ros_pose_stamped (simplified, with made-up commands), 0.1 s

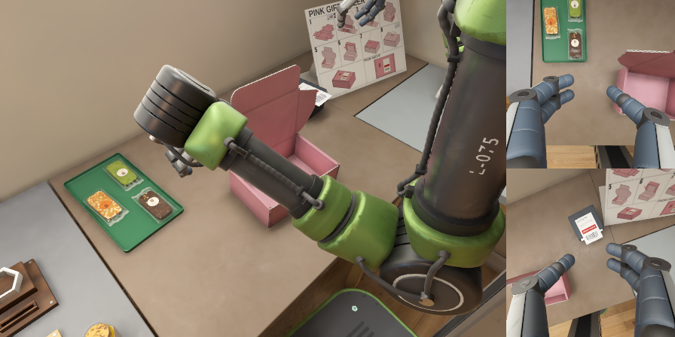R 503 -231 347, 42 -8 -91, -17 -98 0, 42, tips 0 -30 145, 12 29 146, -12 29 146. L 405 275 252, 44 1 -90, 6 -100 2, 43, tips 0 31 145, 12 -30 146, -12 -29 146. Base. Camera -14 476 692, 55 -43 -72, -61 -79 1
right_pose: {position: {x: 0.5026, y: -0.2315, z: 0.3471}, orientation: {x: 0.973, y: -0.085, z: 0.215, w: 0.020}}
right_gripper: {position: 0.0420}
right_thumb: {thumb_x: 0.0000, thumb_y: -0.0302, thumb_z: 0.1450}
right_index: {index_x: 0.0115, index_y: 0.0288, index_z: 0.1464}
right_middle: {middle_x: -0.0115, middle_y: 0.0290, middle_z: 0.1462}
left_pose: {position: {x: 0.4045, y: 0.2751, z: 0.2521}, orientation: {x: 0.974, y: 0.030, z: 0.225, w: 0.002}}
left_gripper: {position: 0.0432}
left_thumb: {thumb_x: 0.0000, thumb_y: 0.0305, thumb_z: 0.1451}
left_index: {index_x: 0.0115, index_y: -0.0301, index_z: 0.1463}
left_middle: {middle_x: -0.0115, middle_y: -0.0295, middle_z: 0.1464}
base: {forward: 0.0000, left: 0.0000, turn_left: 0.000}

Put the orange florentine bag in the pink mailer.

right_pose: {position: {x: 0.5068, y: -0.2292, z: 0.3455}, orientation: {x: 0.973, y: -0.085, z: 0.214, w: 0.021}}
right_gripper: {position: 0.0427}
right_thumb: {thumb_x: 0.0000, thumb_y: -0.0303, thumb_z: 0.1449}
right_index: {index_x: 0.0115, index_y: 0.0294, index_z: 0.1469}
right_middle: {middle_x: -0.0115, middle_y: 0.0294, middle_z: 0.1462}
left_pose: {position: {x: 0.4086, y: 0.2770, z: 0.2503}, orientation: {x: 0.974, y: 0.029, z: 0.225, w: 0.003}}
left_thumb: {thumb_x: 0.0000, thumb_y: 0.0308, thumb_z: 0.1451}
left_index: {index_x: 0.0115, index_y: -0.0302, index_z: 0.1462}
left_middle: {middle_x: -0.0115, middle_y: -0.0299, middle_z: 0.1465}
base: {forward: 0.0004, left: 0.0003, turn_left: 0.000}
